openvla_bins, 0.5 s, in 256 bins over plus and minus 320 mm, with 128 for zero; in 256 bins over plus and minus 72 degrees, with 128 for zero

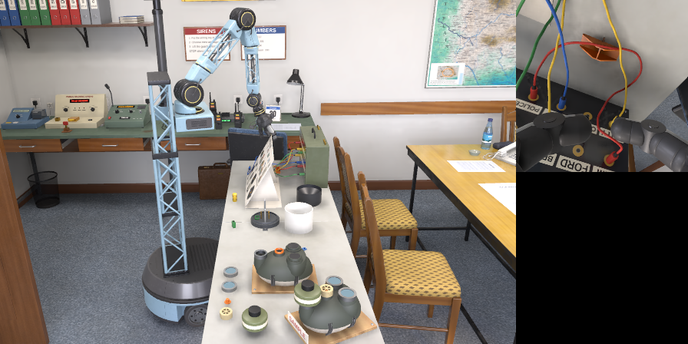R 94 -200 2768, 42 84 33, -29 -22 93, 17, tips 0 -22 158, 30 124 157, 0 19 160, -30 123 158. Camera 1024, -2 -93 -36

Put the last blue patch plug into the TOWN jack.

91 135 133 108 67 127 27 128 128 128 128 128 128 128 128 128 128 128 128
